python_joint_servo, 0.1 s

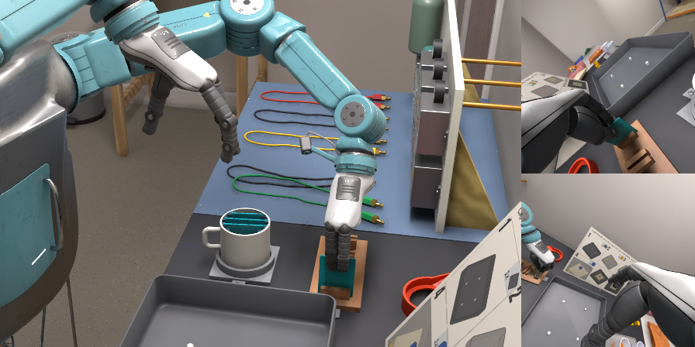R joints 140 6 -83 91 91 -97 85, 459 44 363, 0 0 -100, 100 0 0, 96, tips 15 -12 123, 21 106 124, 4 106 125. L joints -59 129 52 82 147 -47 -70, 572 262 78, 2 -7 -100, -32 94 -7, 0, tips 15 -40 125, 21 -54 125, 4 -54 126. Torso joints 212. Base. Camera 935 -632 788, -42 76 -50, 87 49 0
right.servo_j([2.452, 0.105, -1.450, 1.583, 1.592, -1.694, 1.481])
right.gripper.move(0.096)
right.move_thumb(0.015, -0.012, 0.123)
right.move_index(0.021, 0.106, 0.124)
right.move_middle(0.004, 0.106, 0.125)
left.servo_j([-1.029, 2.250, 0.903, 1.436, 2.567, -0.812, -1.226])
left.gripper.move(0.000)
left.move_thumb(0.015, -0.040, 0.125)
left.move_index(0.021, -0.054, 0.125)
left.move_middle(0.004, -0.054, 0.126)
torso.move(0.212)
base.move(0.000, 0.000, 0.000)

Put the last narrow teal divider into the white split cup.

left.servo_j([-1.007, 2.247, 0.901, 1.441, 2.563, -0.825, -1.210])
left.move_thumb(0.017, -0.057, 0.118)
left.move_index(0.020, -0.046, 0.122)
left.move_middle(0.004, -0.047, 0.123)
